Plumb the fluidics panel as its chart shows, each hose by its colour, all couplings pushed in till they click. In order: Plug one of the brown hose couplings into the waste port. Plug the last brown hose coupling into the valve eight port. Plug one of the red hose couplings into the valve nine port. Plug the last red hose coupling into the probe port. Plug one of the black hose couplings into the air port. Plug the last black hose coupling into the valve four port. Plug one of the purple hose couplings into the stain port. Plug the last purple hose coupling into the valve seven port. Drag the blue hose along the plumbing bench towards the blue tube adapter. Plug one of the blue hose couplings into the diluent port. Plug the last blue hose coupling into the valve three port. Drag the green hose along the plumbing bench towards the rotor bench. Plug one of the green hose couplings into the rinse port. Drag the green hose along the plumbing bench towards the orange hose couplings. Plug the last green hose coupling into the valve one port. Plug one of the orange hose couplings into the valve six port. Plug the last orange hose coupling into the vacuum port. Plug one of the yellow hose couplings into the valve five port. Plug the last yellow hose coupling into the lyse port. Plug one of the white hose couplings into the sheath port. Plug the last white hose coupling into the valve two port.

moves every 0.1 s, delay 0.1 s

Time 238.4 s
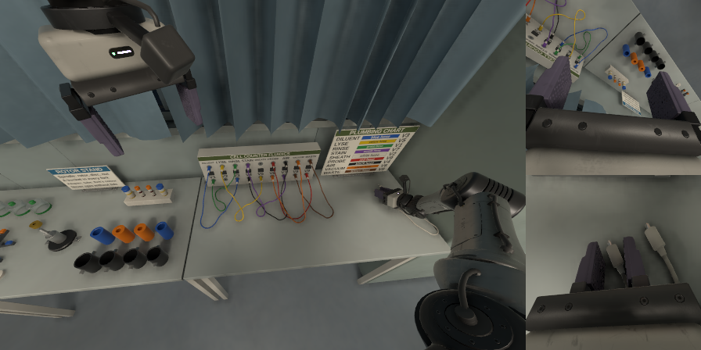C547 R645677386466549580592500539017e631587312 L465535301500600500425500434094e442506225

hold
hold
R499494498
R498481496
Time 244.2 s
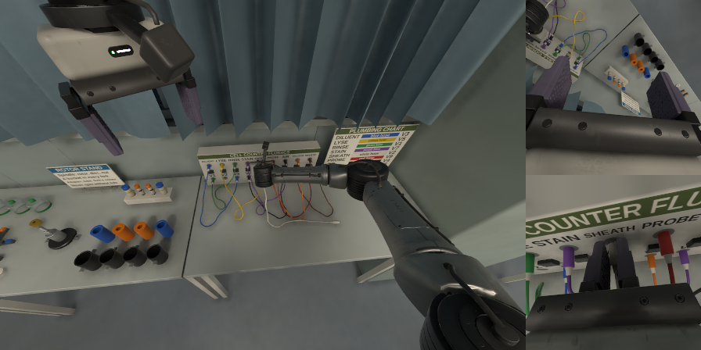C548 R497642398491551586599500510012e577598337 L465535301500600500425500434094e442505226

R500493518
R500496509503501501500
R501499501502501500500
R501500499501500500500
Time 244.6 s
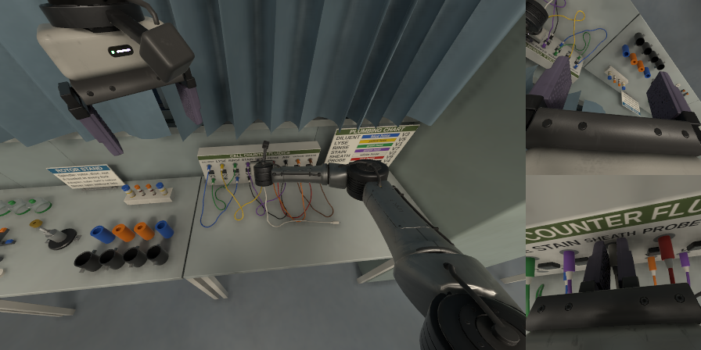C547 R497642397491551586600500510012e577598336 L465534301500600500425500434094e442506225

hold
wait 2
R501500499500500500515
hold
hold
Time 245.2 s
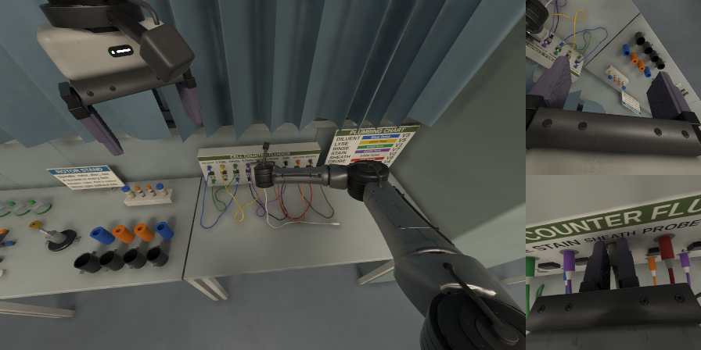C547 R497642397491551586599501510012e578599336 L465534301500600500425500434094e442506225

hold
hold
hold
R500499498
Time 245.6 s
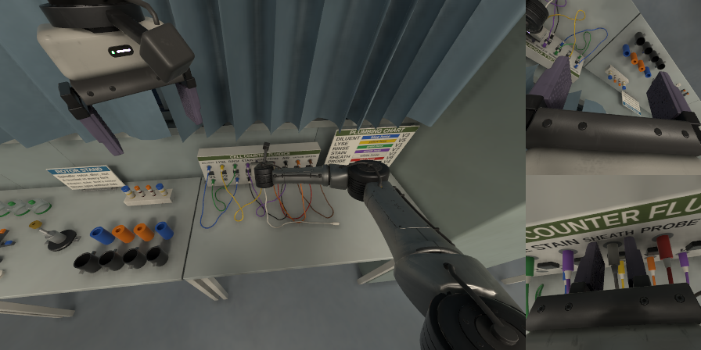C547 R498642397491551586599500510027e578599336 L465535301500600500425500434094e442506225

R501492489
R503485478500501500500
R509483471500505500500
R516485469500509500500
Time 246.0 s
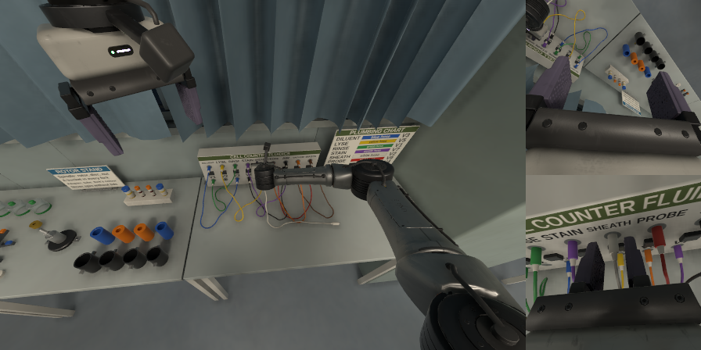C547 R499637389493551586600500507027e581597335 L465535301500600500425500434094e442506225

R524491473499513501500
R529498479499517501500
R532502483499519500500
R532503482499519500500e507500498
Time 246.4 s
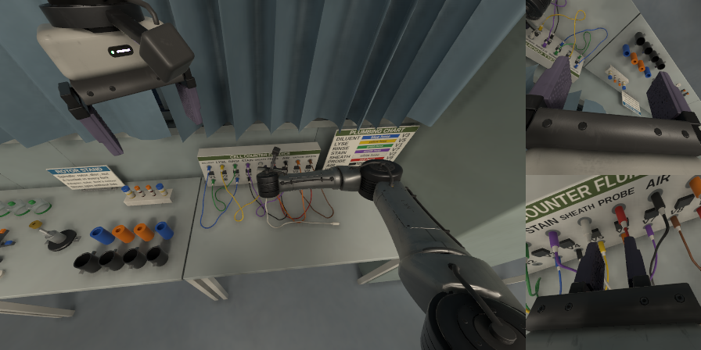C547 R511635379512552585599501485027e586597334 L465535301500600500425500434094e442506225

R532503482499520501500
R532504482499520501500
R532507482499519501500
R531509482499519501500
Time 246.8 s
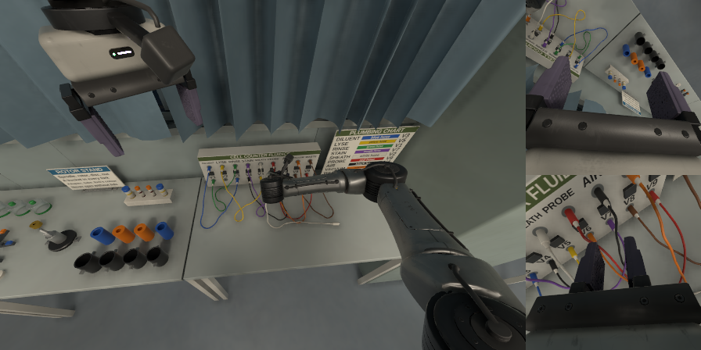C547 R525637372534553578591503458027e590598333 L465535301500600500425500434094e442506225

R528512483499518500500
R525514485499517500500e501493502
R524516485499518501500e497476508
R526515485499519501500e495471509
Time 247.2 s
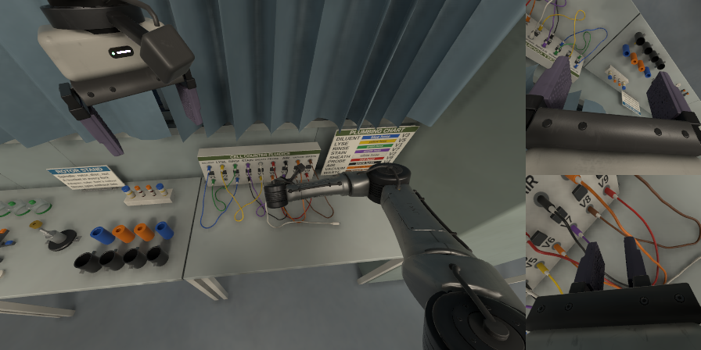C547 R536643365552555566577503436027e591595334 L465535301500600500425500434094e442506225

R528516484499519501500e496477506
R528517483499519501500e499486503
R527518482498519501500e501493501
R526518482498519501500e502496500
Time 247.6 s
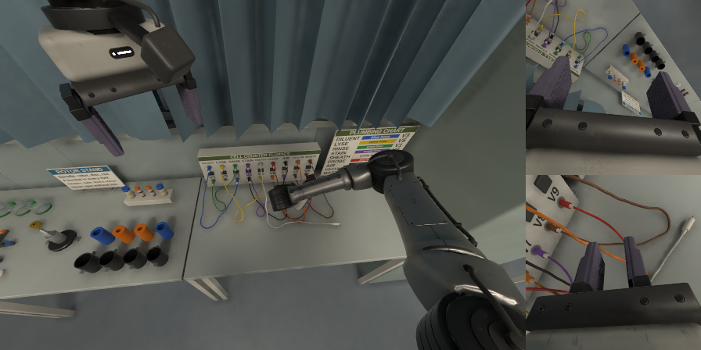C547 R548650358567556548556503418027e590588335 L465535301500600500425500434094e442506225

R526517483499519501500e503495500
R525517483499519501500e503495500
R525517482499519501500e507500498
R526517482499519501500e510504496
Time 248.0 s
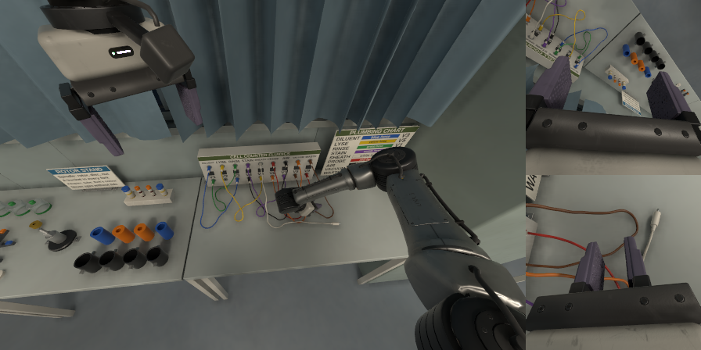C547 R559658350577558527531502405027e592587335 L465535301500600500425500434094e442506225

R526518482498518500500
R525517482498518501500
R520514485499516501500
R515511489500512501500
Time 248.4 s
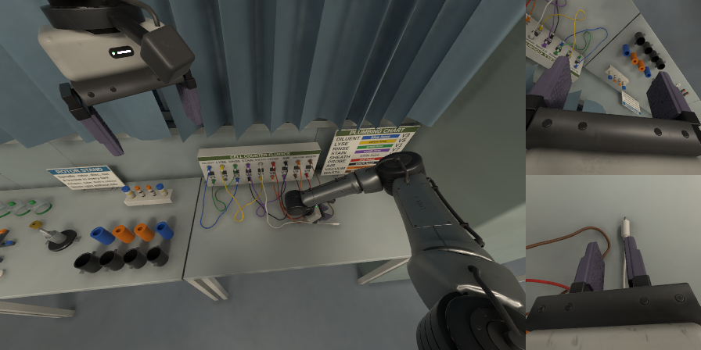C547 R569665343581559505506500400027e598590333 L465535301500600500425500434094e442506225

R509507494500507500500
hold
hold
hold
hold
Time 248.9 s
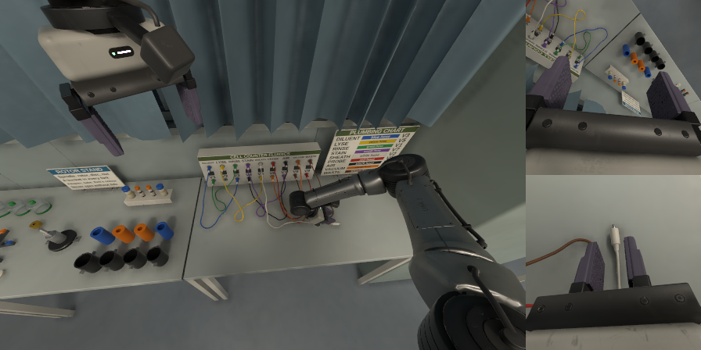C547 R572667342581559500499500400027e599590332 L465535301500600500425500434094e442506225

R509507500499499497497
R518514500499499493500
R520517499500499493500
R517517500500499495500
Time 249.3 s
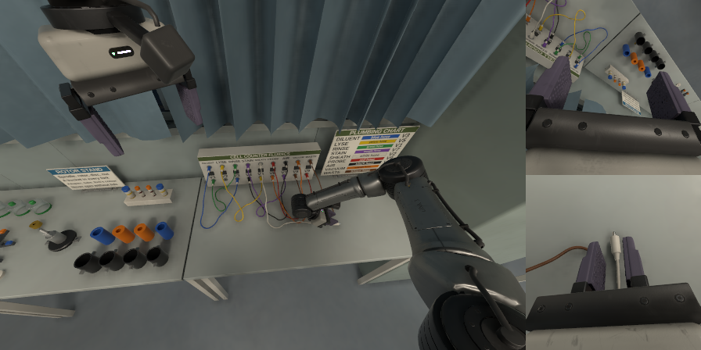C547 R577671342585553500500500400024e599593332 L465535301500600500425500434094e442506225

R512517500500500497500
R508514500
R503509500
hold
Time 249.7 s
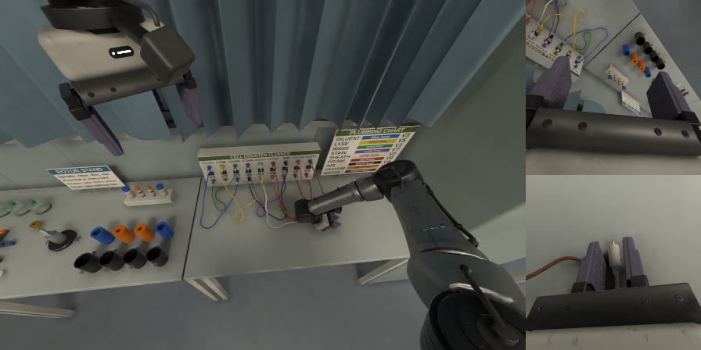C547 R581677342587550500500500400024e598596331 L465535301500600500425500434094e442506225

hold
hold
R500501500500499500476
hold
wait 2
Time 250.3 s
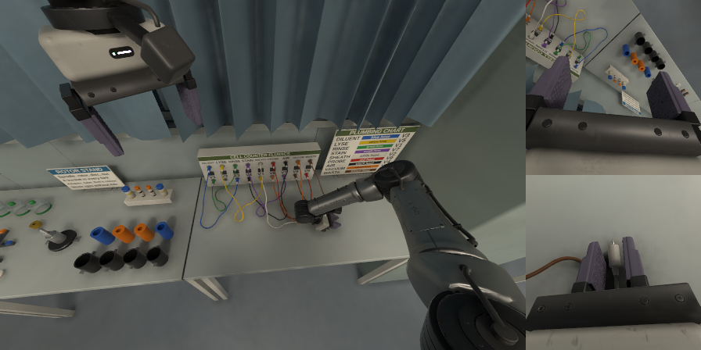C547 R581677342587550501501500400023e598596331 L465535301500600500425500434094e442506225

hold
hold
R498494499
R495481500
